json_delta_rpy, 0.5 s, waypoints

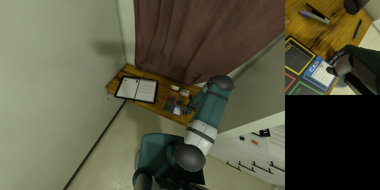R 489 -160 826, 21 57 -80, -30 -74 -60, 12, tips 15 34 123, 21 61 125, 4 61 125. Base. Camera 11 183 1734, 56 8 -82, 14 -99 0

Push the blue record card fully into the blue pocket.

{"arm": {"position": {"x": 7.2, "y": 15.2, "z": -3.4}, "rotation": {"roll": -2.1, "pitch": -5.6, "yaw": -1.7}, "grip": 0.15, "thumb": {"thumb_x": -0.1, "thumb_y": -1.8, "thumb_z": 0.3}, "index": {"index_x": 0.0, "index_y": 0.9, "index_z": 0.7}, "middle": {"middle_x": -0.5, "middle_y": 0.3, "middle_z": 0.4}}, "base": {"forward": 0.1, "left": 0.0, "turn_left": 0.0}}
